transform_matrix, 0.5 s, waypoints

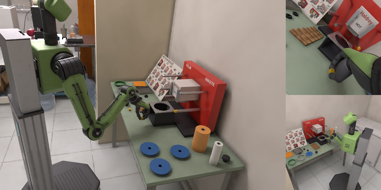R 475 -245 62, -2 -8 -100, 97 -23 0, 9, tips 15 32 124, 24 57 125, 7 56 125, -10 42 56. Base. Camera -265 -1085 775, 59 68 -44, 78 -62 8
matrix: 0.232 0.972 -0.022 0.475 0.969 -0.233 -0.084 -0.245 -0.087 -0.002 -0.996 0.062; gripper: 0.009; thumb: 0.015 0.032 0.124; index: 0.024 0.057 0.125; middle: 0.007 0.056 0.125; ring: -0.010 0.042 0.056
base: 0.000 0.000 0.000

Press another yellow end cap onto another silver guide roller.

matrix: -0.179 0.983 -0.029 0.450 0.867 0.144 -0.477 -0.292 -0.464 -0.111 -0.879 0.109; gripper: 0.000; thumb: 0.017 0.048 0.118; index: 0.022 0.048 0.122; middle: 0.006 0.050 0.121; ring: -0.010 0.041 0.057
